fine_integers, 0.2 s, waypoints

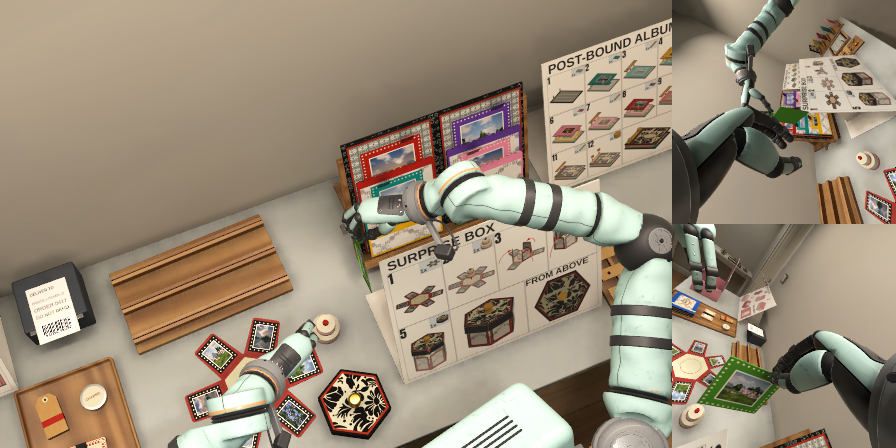R 541 -11 367, 6 29 -96, 51 81 27, 0, tips 12 34 104, 17 42 102, 4 50 105. L 418 150 351, 43 -12 -89, -36 88 -30, 21, tips 12 -22 104, 20 -56 106, 5 -56 105. Base. Camera 11 247 1676, 39 -16 -91, -38 -93 0
54096,-1074,36732,-8378,-29722,-4594,0,1229,3384,10404,1725,4226,10227,372,4959,10516,41761,15042,35112,-6017,26503,-3061,2141,1234,-2226,10446,1978,-5619,10555,490,-5635,10493,0,0,0

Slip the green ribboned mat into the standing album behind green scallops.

57586,-2360,38480,-10792,-29343,-4291,0,1385,4071,10151,1692,3787,9956,388,4918,10503,41707,16736,35055,-6826,26339,-2811,2189,1243,-2262,10449,1976,-5627,10553,492,-5644,10489,-5,2,0
